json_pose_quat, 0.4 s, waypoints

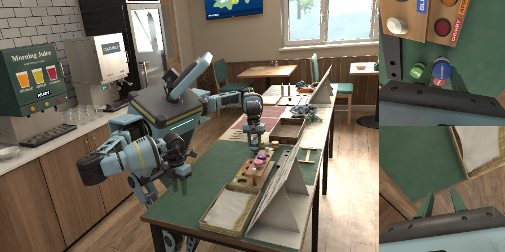R 400 -286 134, -1 -1 -100, 100 1 -1, 41. L 379 327 89, -1 0 -100, -97 -25 1, 41. Base. Camera 1185 -988 769, -66 67 -33, 74 66 -12
{"right": {"position": [0.400, -0.286, 0.134], "rotation": [0.000, -0.704, -0.710, 0.005], "gripper": 0.041}, "left": {"position": [0.379, 0.327, 0.089], "rotation": [0.002, 0.789, -0.614, -0.003], "gripper": 0.041}, "base": [0.000, 0.000, 0.000]}

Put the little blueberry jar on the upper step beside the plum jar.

{"right": {"position": [0.401, -0.286, 0.134], "rotation": [-0.002, -0.704, -0.710, 0.001]}, "left": {"position": [0.403, 0.307, 0.146], "rotation": [0.003, 0.789, -0.614, -0.004], "gripper": 0.035}}
